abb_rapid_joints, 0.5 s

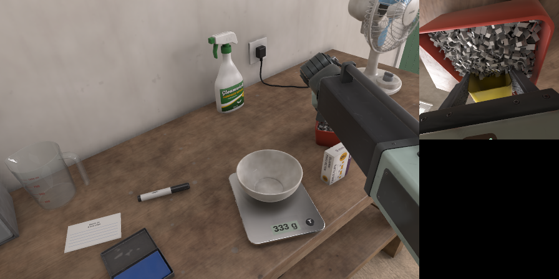R joints 74 204 -35 -71 30, 143 -815 933, -43 -47 -77, 90 -23 -36, 74. Torso joints 630. Camera 340 -5 1462, 21 -77 -60, -98 -19 -11
MoveAbsJ [73.8,203.6,-35.1,-70.5,30.2], vmax, fine, tool0;
g_MoveTo 74.4;
Set_torso [630.4];

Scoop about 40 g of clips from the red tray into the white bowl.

MoveAbsJ [69.4,274.8,-48.8,-92.2,10.2], vmax, fine, tool0;
g_MoveTo 55.3;
Set_torso [628.8];
